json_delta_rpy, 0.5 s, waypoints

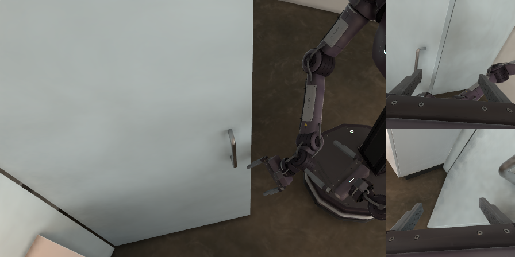R 616 50 857, 71 -21 -67, 16 -87 46, 110. L 475 177 1201, 29 -95 -12, -93 -31 20, 110. Camera 880 523 2344, -7 -47 -88, -92 36 -12

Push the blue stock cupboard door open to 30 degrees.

{"right": {"position": {"x": 27.4, "y": -11.0, "z": -16.0}, "rotation": {"roll": -1.3, "pitch": 1.0, "yaw": -0.5}}, "left": {"position": {"x": -0.1, "y": -0.7, "z": 0.1}, "rotation": {"roll": 0.1, "pitch": -0.1, "yaw": 0.0}}}
